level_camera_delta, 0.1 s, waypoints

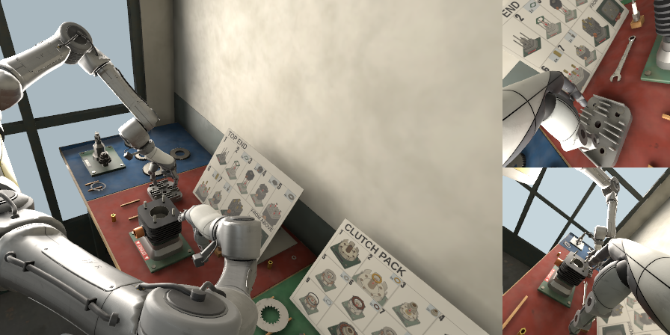R -77 661 606, -20 94 27, -56 -34 76, 74, tips 9 -10 133, 16 112 134, 7 47 81, -11 43 71. L -239 847 1041, -1 100 0, -100 -1 -1, 36, tips 13 -15 134, 16 -87 135, 7 -47 80, -11 -43 71. Base. Camera 1757, 6 58 82, 99 -11 0

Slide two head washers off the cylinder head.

R500501500500499500499t500500500i500500500m499500500r500500500 L501493500500500500499t501500500i500500500m500500499r500500500 B500499500
